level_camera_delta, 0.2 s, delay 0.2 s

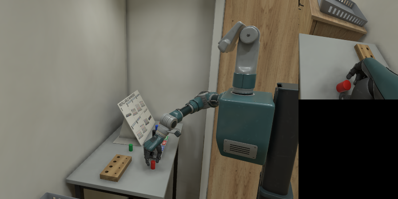R 23 580 933, 1 100 0, -86 0 -52, 22, tips 15 21 125, 15 73 125, 6 43 74, -10 40 66, -22 39 59. Base. Camera 617, 0 26 97, 100 -1 0

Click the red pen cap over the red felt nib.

R500500500500500500491t500507500i500494500m500500500r500500500l500500500 B500500500
